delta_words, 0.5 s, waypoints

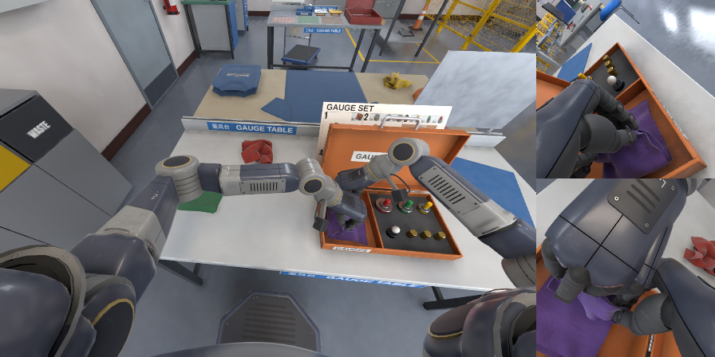R 249 533 319, 14 99 -3, -98 14 16, 0, tips 15 37 125, 25 50 126, 8 53 126, -10 43 56, -22 42 51. L 234 531 235, 14 99 -2, -98 14 16, 0, tips 13 -40 126, 24 -50 126, 5 -52 127, -10 -43 56, -22 -42 51. Base. Head 5 52. Camera 607, 0 79 61, 100 0 0

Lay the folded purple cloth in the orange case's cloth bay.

R right 26 down 18 near 5 tipnear 1 cw 1 tipright 8 open 1t502522492i496489496m498489494r500500500l501499500 L right 25 down 19 near 5 tipnear 1 cw 1 tipright 8 open 1t504477491i498509496m500513493r499500500l501501501 B500500500
